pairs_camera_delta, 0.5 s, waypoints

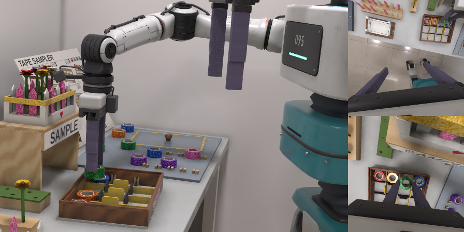R -180 106 1226, -7 97 21, 11 -21 97, 42. L 84 -68 903, -6 97 21, -14 -22 97, 128. Camera 458, 6 -97 -21

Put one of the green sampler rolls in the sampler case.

R: position x=-2 y=+28 z=+7 rotation rx=+0.0 ry=-0.5 rz=-0.1 grip=-6
